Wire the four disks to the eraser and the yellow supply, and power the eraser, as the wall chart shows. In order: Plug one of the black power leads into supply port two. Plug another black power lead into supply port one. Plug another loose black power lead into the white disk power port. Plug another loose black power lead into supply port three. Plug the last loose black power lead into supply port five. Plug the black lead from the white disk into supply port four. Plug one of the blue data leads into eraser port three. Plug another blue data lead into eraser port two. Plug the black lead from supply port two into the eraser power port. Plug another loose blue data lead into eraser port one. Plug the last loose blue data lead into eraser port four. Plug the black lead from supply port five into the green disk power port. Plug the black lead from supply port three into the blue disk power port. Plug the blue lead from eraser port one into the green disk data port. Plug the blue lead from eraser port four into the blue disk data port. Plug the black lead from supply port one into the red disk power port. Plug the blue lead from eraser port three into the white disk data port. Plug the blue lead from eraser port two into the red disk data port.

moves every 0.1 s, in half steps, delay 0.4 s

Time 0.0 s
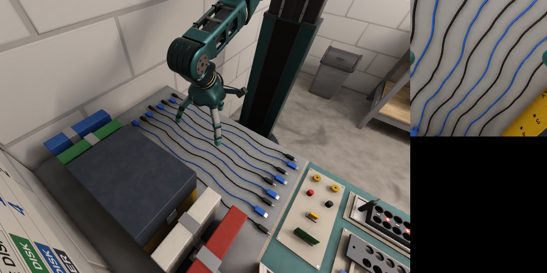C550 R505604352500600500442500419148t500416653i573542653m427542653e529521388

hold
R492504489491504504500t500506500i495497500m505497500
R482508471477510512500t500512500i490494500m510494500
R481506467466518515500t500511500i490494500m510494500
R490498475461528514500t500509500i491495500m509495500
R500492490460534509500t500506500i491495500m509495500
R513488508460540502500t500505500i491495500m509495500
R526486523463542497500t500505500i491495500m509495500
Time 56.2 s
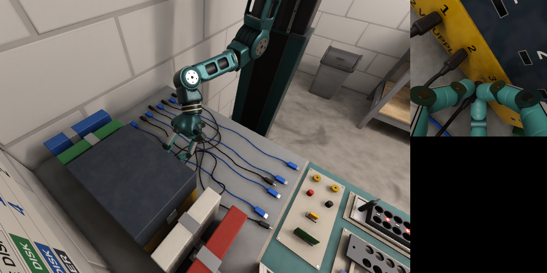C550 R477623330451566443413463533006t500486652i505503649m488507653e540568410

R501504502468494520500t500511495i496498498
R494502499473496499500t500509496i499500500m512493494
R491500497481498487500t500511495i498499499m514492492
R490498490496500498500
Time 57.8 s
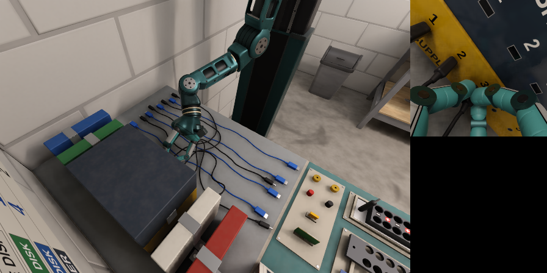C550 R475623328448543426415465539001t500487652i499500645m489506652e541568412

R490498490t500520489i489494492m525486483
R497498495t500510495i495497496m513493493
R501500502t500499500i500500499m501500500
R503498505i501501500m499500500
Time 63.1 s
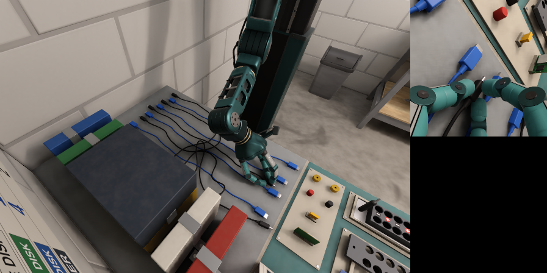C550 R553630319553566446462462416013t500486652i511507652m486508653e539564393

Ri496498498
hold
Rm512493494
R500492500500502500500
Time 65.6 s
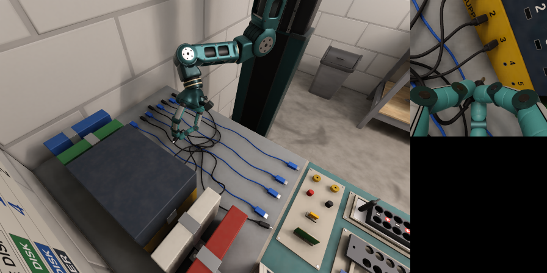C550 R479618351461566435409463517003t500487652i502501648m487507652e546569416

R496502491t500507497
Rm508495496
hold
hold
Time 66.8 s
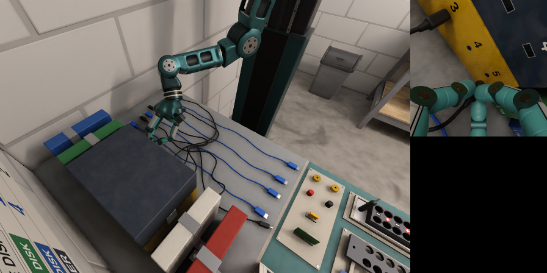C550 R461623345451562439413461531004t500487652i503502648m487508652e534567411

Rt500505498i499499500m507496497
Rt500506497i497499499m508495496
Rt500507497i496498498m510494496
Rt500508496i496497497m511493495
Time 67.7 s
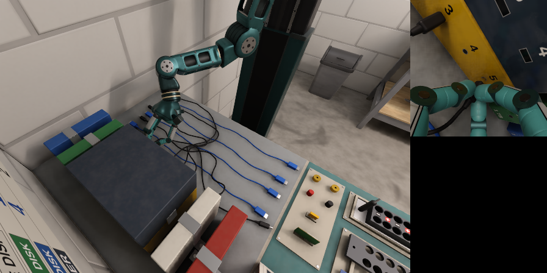C550 R460623344451562439413462531004t500488652i503502648m487508652e532567410

R496502498476498500500t500518490i489493491m522487485
R489498495480500485500t500520488i486492489m525485482
R488496489495500496500
R490498485510500518500t500520488
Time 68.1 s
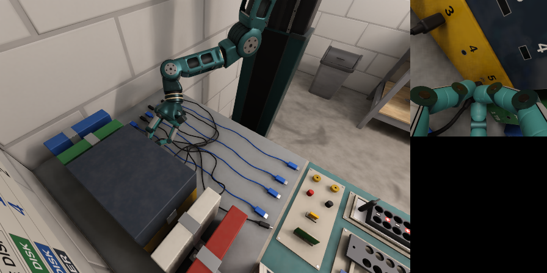C550 R460623344447550432416457534003t500488652i502501648m487507652e535567412

R492498481521500530500m524485483
R491498480519500528500i488493491m524485483
R485498481504500509500
R481498484488500486500m524485483
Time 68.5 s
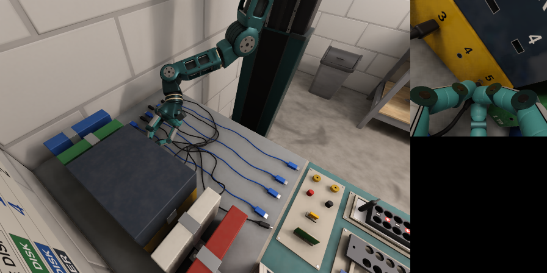C550 R460623344448543426415463538001t500488652i501500647m488507651e532567412

R476498487479500473500i486492489
R476498487479500473500
R482500485494500495500
R489498484509500516500
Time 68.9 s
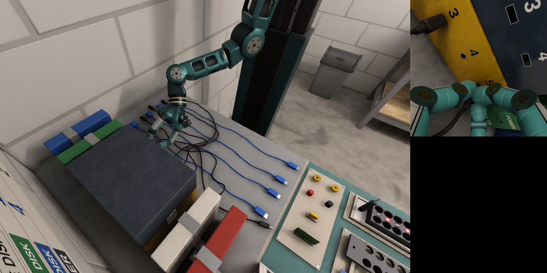C550 R460623343442542430422448533001t500488652i500500646m488507651e536568412

R490498482511500519500
hold
R487498485
hold
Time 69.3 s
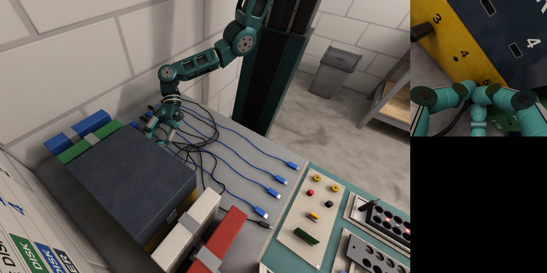C550 R458623342448543426415464538001t500488652i500500646m488507651e531566411

R488498486t500515492i490494492m519489488
R494498495t500505498i496498498m507496497
R501500502t500499500i501500500m499500500
R503500505t500499500i501501500
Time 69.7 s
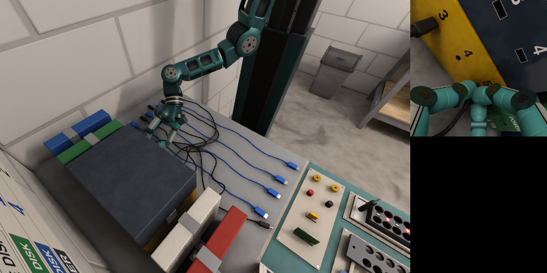C550 R459623342445543428418455536001t500488651i500500646m488507651e533567411

R506498508t500498500i502501500m499501500
R510494515t500498499i502501500m499501499
R517490520t500496500i507504502m497502500
R522480528t500495500i511506504m496502500
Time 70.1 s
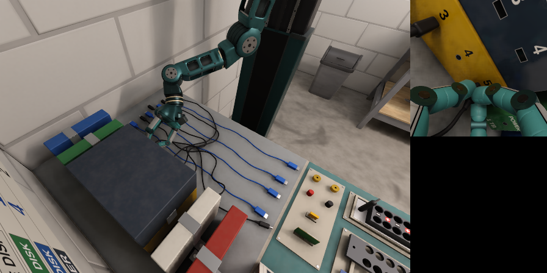C550 R459623342445542428418455536002t500487652i500500647m487508652e534567412

R525472532500502500500i512507504m497502501
R516478526500508497500i509505504m500500501
R504490517500518497500i506504503
R495498513499532496500m501500500
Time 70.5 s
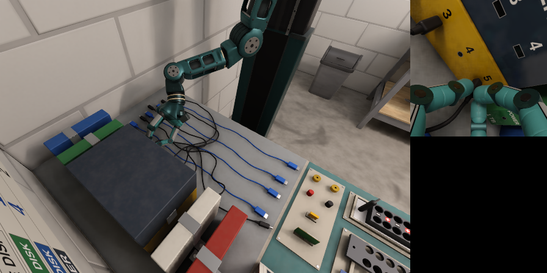C550 R461622345445542428418455536008t500484652i503502647m485509651e537568413

R495498518500544493500
R493494522500554490500i501501500
R492494523500558490500
R492496523500560490500
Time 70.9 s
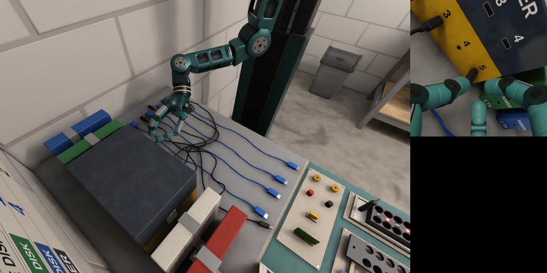C550 R464618350441543431420456541021t500480652i515509652m483510652e544569416

R490500524500560490500
R490504524499560488500
R490508524499560488500
R489510522499560488500
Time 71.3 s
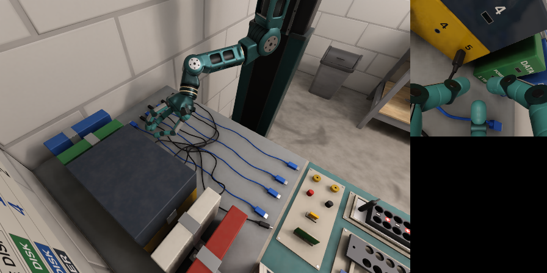C550 R462617355424548456437460566023t500480652i517510652m483510652e553569419

R489510522500562490500
R488510521500562490500
R486512522500562490500
R483514521499562488500
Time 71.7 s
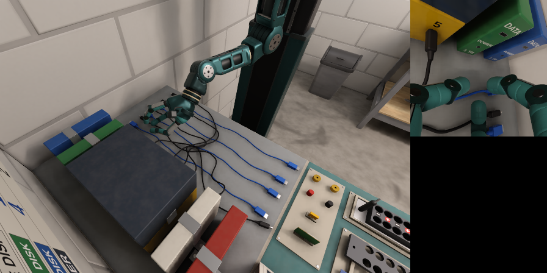C550 R459618361416554490467464587023t500480652i517510652m483510652e554569421

R482514520499560488500
R481514518500558490500
R484512516500552490500
R489510512500540493500
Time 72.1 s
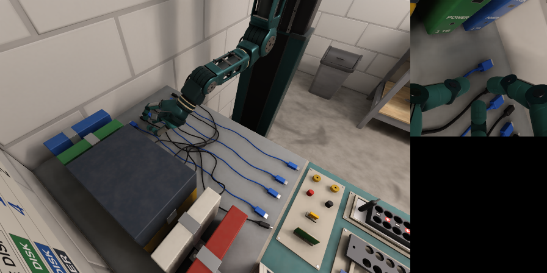C550 R457620366424560525503465593023t500480652i517510652m483510652e547569415

R491506509499528496500
R496504505
hold
hold
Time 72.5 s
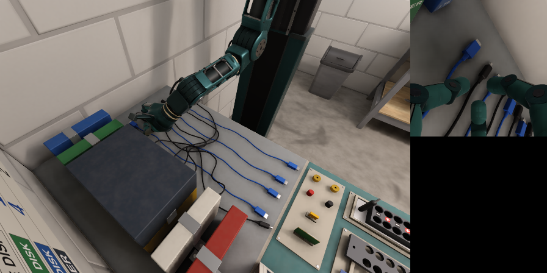C550 R454623371444564552537463585023t500480652i517510652m483510652e536567403

hold
R493506507
R484514519
R476522529
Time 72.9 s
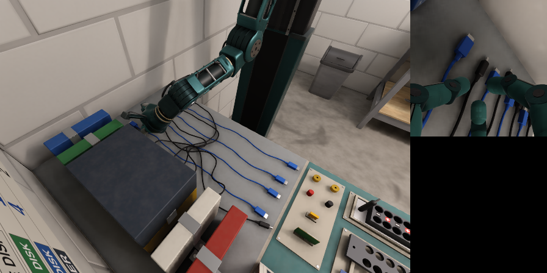C550 R453624372452565559547462580023t500480652i517510652m483510652e533565400

R474524533
R474518533
R477512526
R484508516
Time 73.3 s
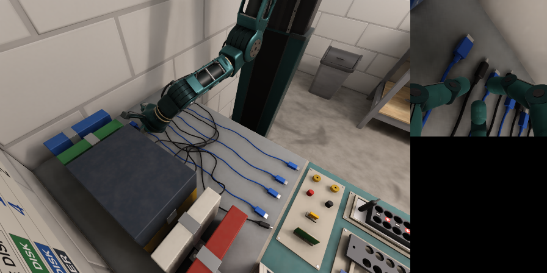C550 R452625374452565558546462580023t500480652i517510652m483510652e532565400

R491506509
R496506505t500499501
hold
Rm500500501
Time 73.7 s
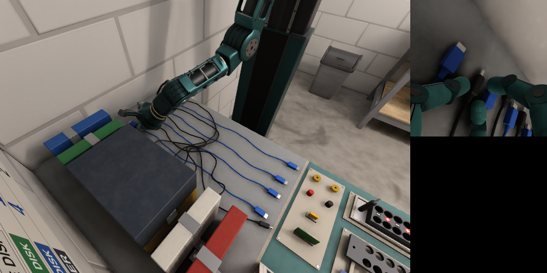C550 R446629380452566558546462580023t500480652i517510652m483510652e530565401

Rt500500501i498499500m501499501
Rt500503501i496498500m503498500
Rm504498500
Rt500504500i496498500m504497500
Rt500501500i499499500m501499500
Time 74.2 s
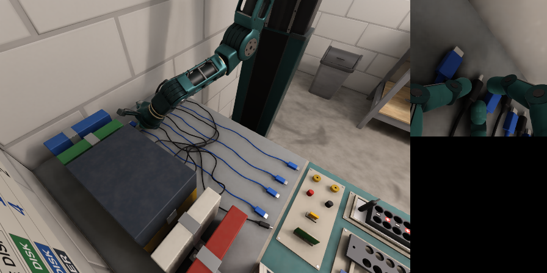C550 R445630381452566558546463580022t500482652i517510652m483510652e529565401

Rt500504498i494497497m506496497
Rt500509496i489494494m511494494
Rt500511495i488493493m514492492
hold
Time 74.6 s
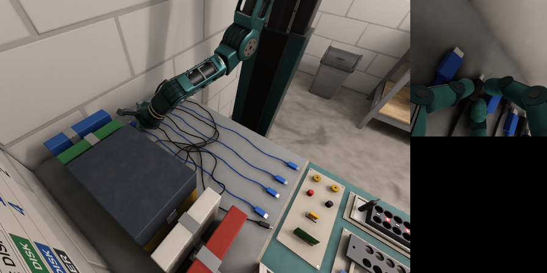C550 R445630381452566558546463580015t500485652i513508652m486508653e529565401

Rt500509496i496498498m512493493
hold
hold
R501492502500498500500
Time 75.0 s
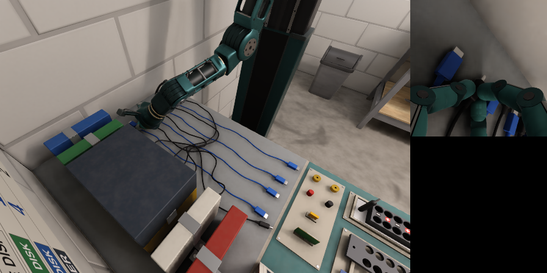C550 R445630381452566558546463580005t500487652i504503648m487507652e529565401

R503482500500494500500
R510468498500484500500t500508496i499500500m511494495
R521462492500472500500t500506497i501501501m509495496
R539464485500458500500
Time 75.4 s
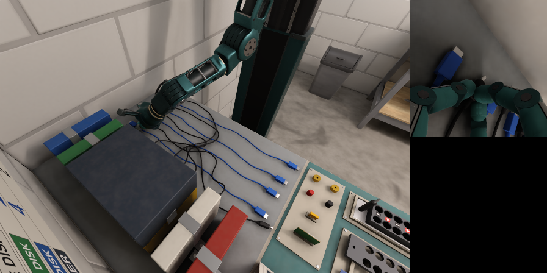C550 R445630381452565558546462580004t500487652i503502647m488507652e529565401

R551470482500450500500t500507497
R559476476500444500500t500508496i499499499m511494494
R558478472500440500500t500509495i497498498m512493493
R558484467501438502500t500510495m513493493
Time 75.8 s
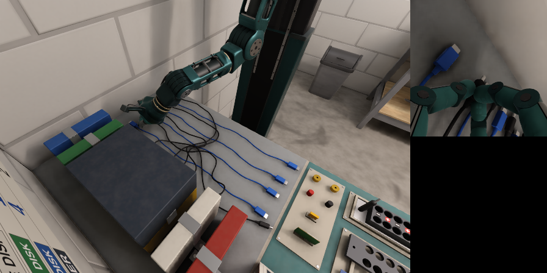C550 R448624380444566551534463586004t500487652i503502647m487507652e535567406

R556488466501438502500
R551492462500440500500
R545496456500440500500
R536500450500438500500
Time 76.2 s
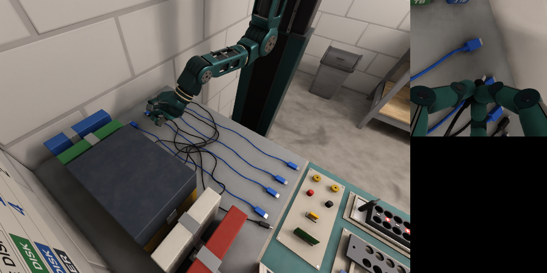C550 R460619374429566524497463593004t500487652i503502647m488507652e549569417

R530504445500438500500
R521506439500440500500
R514510436500440500500
R505516441502440499500
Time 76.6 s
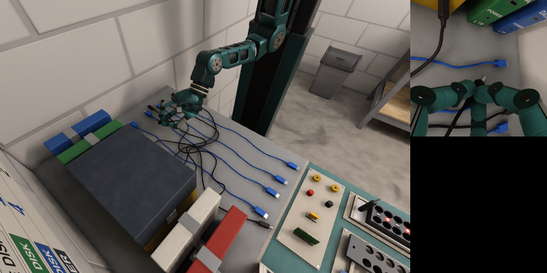C550 R470617365425565493459462583003t500487652i502501647m488507652e557568424

R495520445502442499500
R486518451500452500500
R481516462500464500500
R483510475500478500500t500508496i500500501m510494494
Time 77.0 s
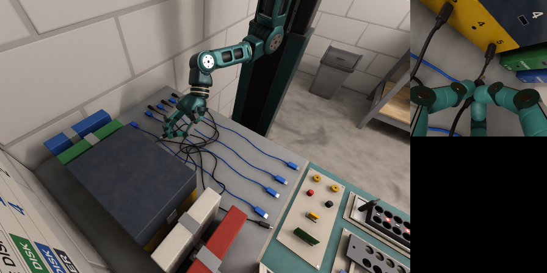C550 R474619352435565462428462558003t500487652i502501647m488507652e555569422

R489504484500490500500t500506497i502501501m508495495
hold
R498500497m509495496
Rt500505498i502501501m506496497
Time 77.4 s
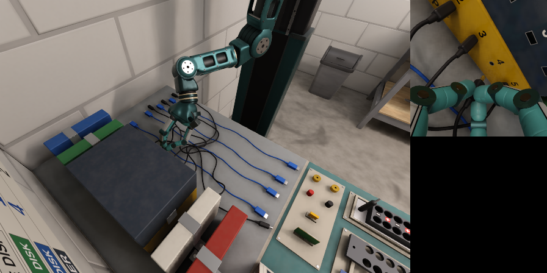C550 R472623342449565444414462533003t500487652i502501647m488507652e543569414

Rt500504499i503502502m505496498
hold
hold
R498500494498508501500m506496497
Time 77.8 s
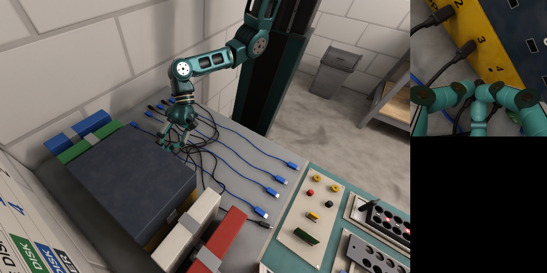C550 R471623340451565443413462531005t500487652i504502648m487507652e540568412

R494500487498512501500
R494500487498510501500
R492500489
R494502492
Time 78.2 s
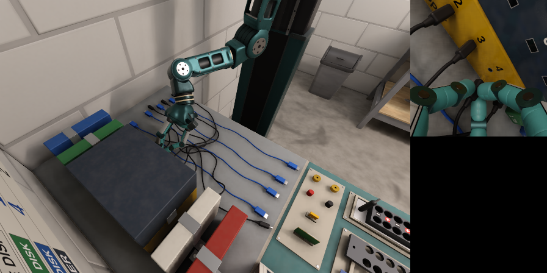C550 R471623340450565443413462532008t500486653i507504650m487508652e540568412

R493500493
R497500495
R497498495
Rt500506497i499499499m507495496
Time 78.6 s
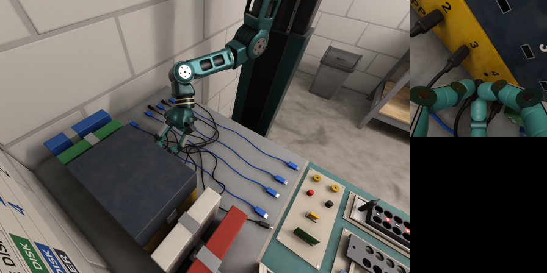C550 R469623338447564445416462537008t500486653i507504650m487508652e540568412

Rt500507497i497498499m508495496
Rt500508496i496498498m509494495
Ri496498497m511493494
R496500498497498502500t500510494i495497496m514492492
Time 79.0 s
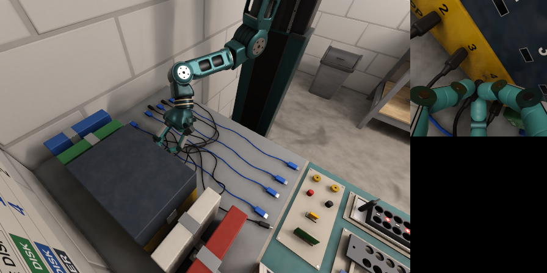C550 R469623337447565445415462537008t500486652i507504650m487508652e539568411

R498502501488494511500t500511494
R500504503478490520500t500512493i494496496m516490490
R501504504473486524500t500516491i490494493m520488487
R500504503472488519500t500517491m521487486
